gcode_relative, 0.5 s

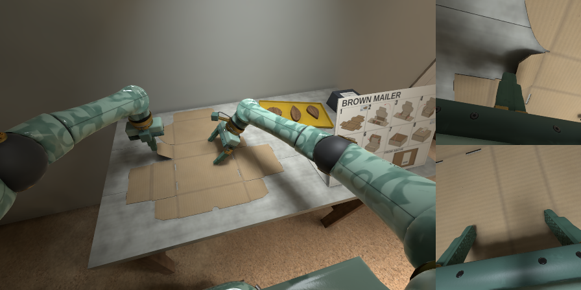R 593 -112 18, 2 58 -81, 100 -4 0, 110. L 626 111 61, 2 -1 -100, -2 -100 1, 0. Base. Head -14 49. Camera 154 -18 553, 64 -16 -75, -24 -97 0

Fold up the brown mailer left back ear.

T1 G91 G1 X0.0 Y0.0 Z0.0 A0.0 B0.0 C0.0 S110.0
T2 G91 G1 X-1.7 Y-59.2 Z-0.2 A-19.7 B-11.3 C-0.3 S0.2
M100 (base) 0.0 -0.3 0.0
